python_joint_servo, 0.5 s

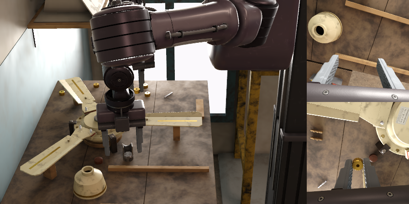R joints 89 51 -112 125 -72 -13 -125, 345 -185 116, 0 0 -100, 96 29 0, 19. L joints 105 45 -123 128 -65 -6 -91, 346 168 143, 0 0 -100, -98 -18 0, 67. Torso joints 800. Base. Camera 196 1172 861, 6 -86 -50, -100 -5 -3
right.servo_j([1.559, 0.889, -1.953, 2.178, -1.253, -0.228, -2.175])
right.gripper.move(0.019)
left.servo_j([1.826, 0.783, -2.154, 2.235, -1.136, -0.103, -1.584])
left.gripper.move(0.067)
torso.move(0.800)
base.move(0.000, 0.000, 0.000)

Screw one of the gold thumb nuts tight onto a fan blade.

right.servo_j([1.531, 0.486, -1.918, 1.956, -1.242, -0.171, -2.437])
right.gripper.move(0.010)
left.servo_j([1.826, 0.783, -2.154, 2.237, -1.136, -0.104, -1.582])
